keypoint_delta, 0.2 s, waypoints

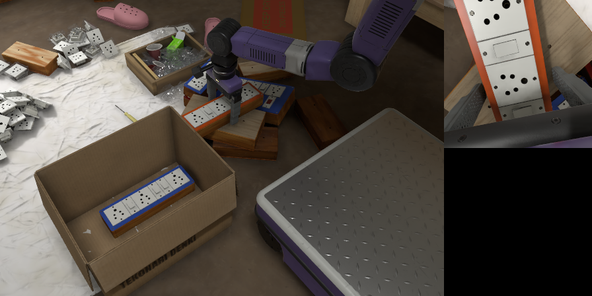R 12 880 887, -1 100 1, -60 -2 80, 100. Camera 1006, 1 77 64, 100 -1 0

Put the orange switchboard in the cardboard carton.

R500499500476500532524501468
